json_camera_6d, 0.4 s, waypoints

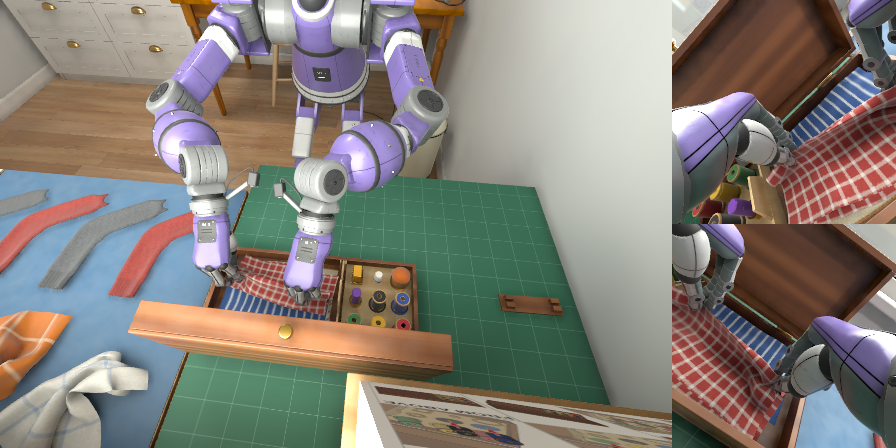R -203 102 624, 8 67 74, 0 74 -67, 0, tips 13 40 125, 24 50 126, 5 51 126, -10 43 56. L -57 130 593, 6 67 74, 28 -73 63, 0, tips 16 -40 126, 24 -54 126, 9 -51 127, -10 -43 56. Base. Camera 1379, 0 -59 -81
{"right": {"position": [-0.203, 0.102, 0.624], "rotation": [0.997, -0.053, -0.063, -0.003, 0.745, -0.667], "gripper": 0.000, "thumb": [0.013, 0.040, 0.125], "index": [0.024, 0.050, 0.126], "middle": [0.005, 0.051, 0.126], "ring": [-0.010, 0.043, 0.056]}, "left": {"position": [-0.057, 0.130, 0.593], "rotation": [-0.957, -0.172, 0.232, 0.282, -0.726, 0.628], "gripper": 0.000, "thumb": [0.016, -0.040, 0.126], "index": [0.024, -0.054, 0.126], "middle": [0.009, -0.051, 0.127], "ring": [-0.010, -0.043, 0.056]}, "base": [0.000, 0.000, 0.000]}

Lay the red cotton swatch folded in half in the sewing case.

{"right": {"position": [-0.204, 0.116, 0.627], "rotation": [0.997, -0.028, -0.070, -0.028, 0.730, -0.683], "gripper": 0.000, "thumb": [0.017, 0.060, 0.117], "index": [0.021, 0.040, 0.121], "middle": [0.005, 0.040, 0.120], "ring": [-0.010, 0.042, 0.056]}, "left": {"position": [-0.058, 0.151, 0.592], "rotation": [-0.952, -0.194, 0.237, 0.303, -0.705, 0.641], "gripper": 0.000, "thumb": [0.017, -0.067, 0.116], "index": [0.021, -0.044, 0.122], "middle": [0.005, -0.038, 0.120], "ring": [-0.010, -0.043, 0.056]}, "base": [0.000, 0.000, 0.000]}
